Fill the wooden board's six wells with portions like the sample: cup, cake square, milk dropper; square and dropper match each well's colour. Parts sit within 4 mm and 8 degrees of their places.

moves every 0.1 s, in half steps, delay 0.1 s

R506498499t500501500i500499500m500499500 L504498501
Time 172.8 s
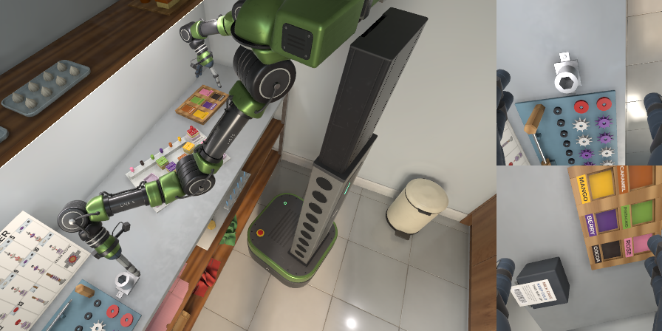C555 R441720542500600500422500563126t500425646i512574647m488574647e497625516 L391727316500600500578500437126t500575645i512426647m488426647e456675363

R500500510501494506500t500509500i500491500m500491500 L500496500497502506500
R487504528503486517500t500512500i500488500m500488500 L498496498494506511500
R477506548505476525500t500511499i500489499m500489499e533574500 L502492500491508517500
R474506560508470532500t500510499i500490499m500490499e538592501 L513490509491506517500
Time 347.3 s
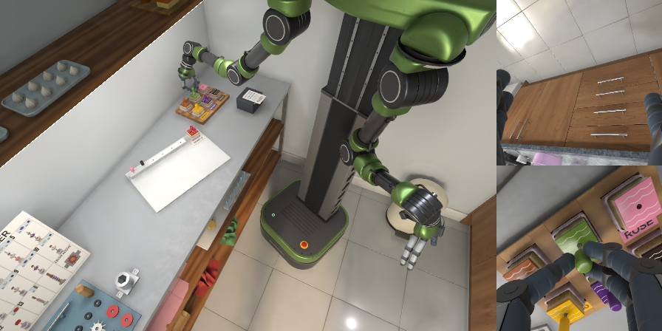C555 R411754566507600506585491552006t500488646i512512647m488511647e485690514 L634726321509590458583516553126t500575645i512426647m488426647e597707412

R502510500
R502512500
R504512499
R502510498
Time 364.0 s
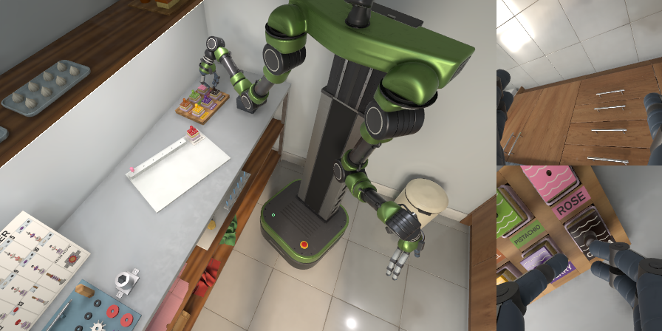C555 R437748567504600506585493552021t500480646i512518647m488519647e499727512 L634755321509590458583516553126t500575645i512426647m488426647e597737412

R432478385
R431484383498500502500
R431490383
R428492385
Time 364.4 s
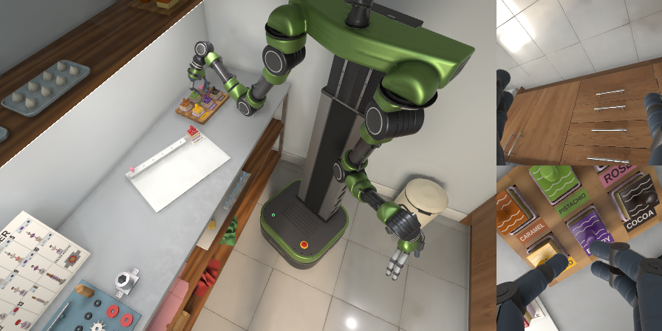C555 R425744548504600506585493552021t500480646i512518647m488519647e495728505 L634756321509590458583516553126t500575645i512426647m488426647e597737412

R430496385498500502500
R430498385
R431498383496500501500
R431498383
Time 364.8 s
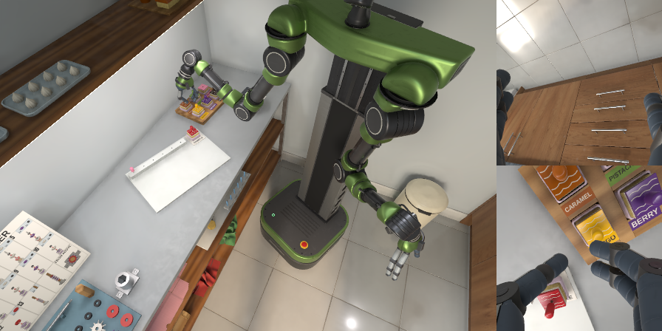C555 R413744529504600505585494552021t500480646i512518647m488519647e491729498 L634756321509590458583516553126t500575645i512426647m488426647e597737412

R430498385497500504500
R430498385
R430498385497500504500
R431498383
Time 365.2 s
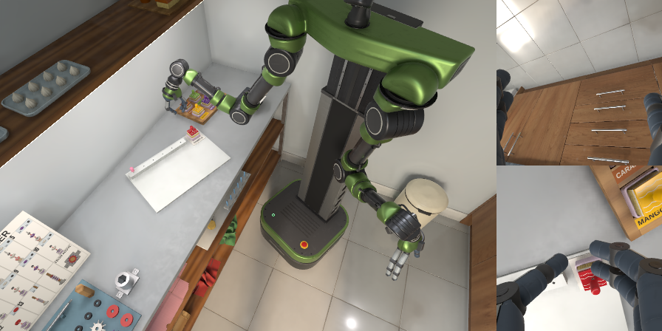C555 R400744509503600504585496552021t500480646i512518647m488519647e486728491 L634756321509590458583516553126t500575645i512426647m488426647e597737412

R430498385
R430498385498498502500
R430496385
R430498385497500504500
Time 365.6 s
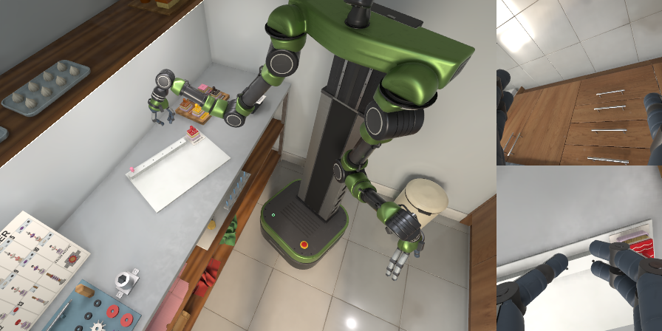C555 R388744489503600503585496553021t500480646i512518647m488519647e479725484 L634756321509590458583516553126t500575645i512426647m488426647e597737412

R431498383
R430500385497500504500
R430502385
R432504385
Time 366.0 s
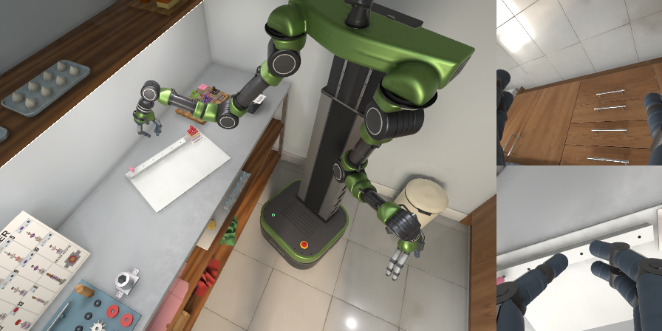C555 R375744469502600502585498553021t500480646i512518647m488519647e471720477 L634756321509590458583516553126t500575645i512426647m488426647e597737412

R432508385498500502500
R432514385
R435522392
R439528401
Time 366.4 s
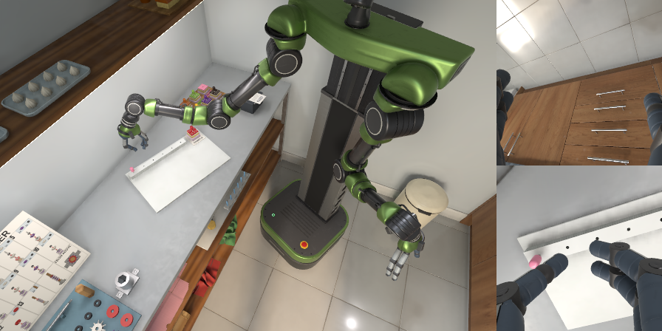C555 R363746449502600501585498553021t500480646i512518647m488519647e462712468 L634756321509590458583516553126t500575645i512426647m488426647e597737412

R451536417499500504500
R463542436
R479544459
R488538479
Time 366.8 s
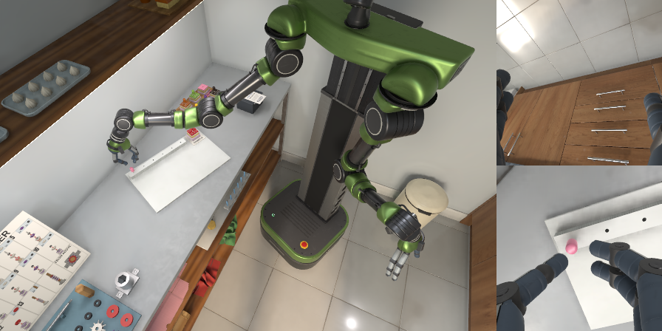C555 R354753435501600501585499553021t500480646i512518647m488519647e454702461 L634756321509590458583516553126t500575645i512426647m488426647e597737412

R496524491
hold
hold
hold
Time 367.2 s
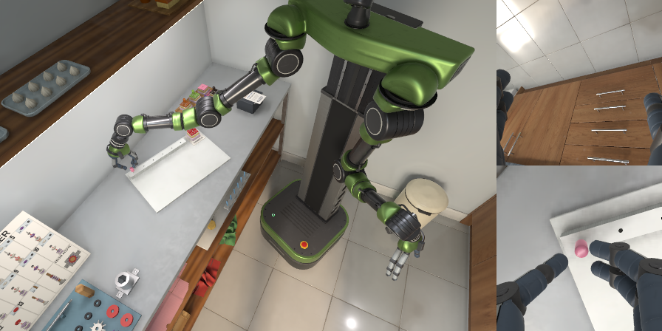C555 R353757433500600501585499553021t500480646i512518647m488519647e453700460 L634756321509590458583516553126t500575645i512426647m488426647e597737412

hold
hold
R504498503
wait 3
R502508500
R502518500
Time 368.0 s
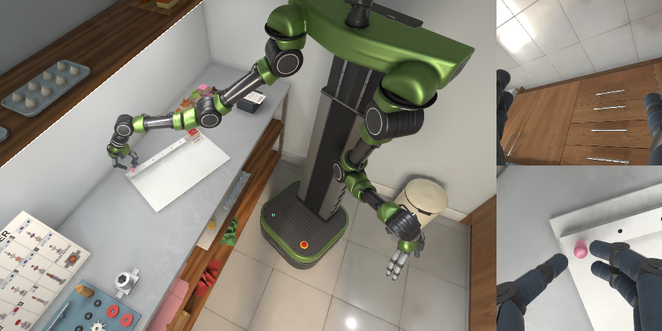C555 R353757434500600501585500553021t500480646i512518647m488519647e453700460 L634756321509590458583516553126t500575645i512426647m488426647e597737412

R502528500
R502530500t500505500i500496500m500495500
R502526500t500506500i500495500m500494500
R502520500t500506500i500495500m500494500
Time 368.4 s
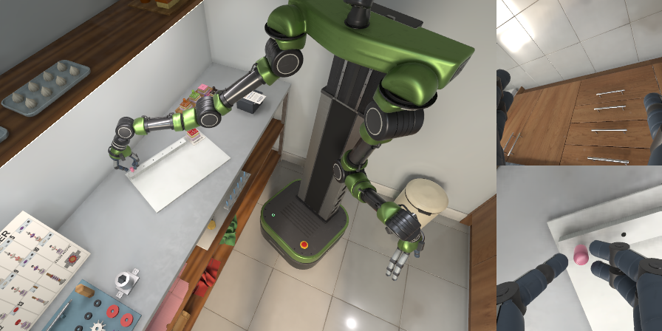C555 R353762434500600501585499553020t500481646i512518647m488518647e453700460 L634756321509590458583516553126t500575645i512426647m488426647e597737412

Rt500506500i500495500m500494500
Rt500506500i500495500m500494500
Rt500501500i500495500m500499500
Rt500503498i500498499m500497498
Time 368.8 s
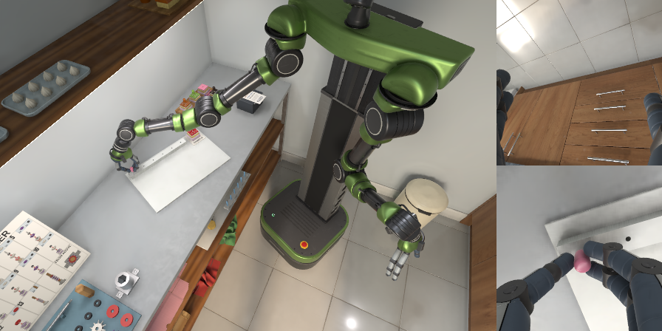C555 R353764434500600501585500553008t500488646i512512647m488512648e452699460 L634756321509590458583516553126t500575645i512426647m488426647e597737412

Rt500506497i500497498m500494497
R504496501t500506498i500498499m500496499
R504476501i500498499m500496499
R504450503
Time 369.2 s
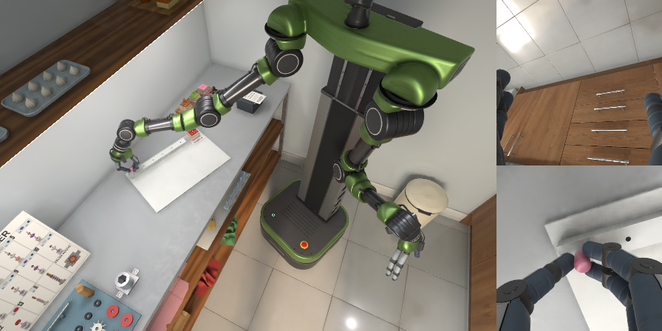C555 R353765434500600501585499553006t500488646i512512647m488512647e452699460 L634756321509590458583516553126t500575645i512426647m488426647e597737412

R509420518t500504498
R519402538
R532406567
R544418592
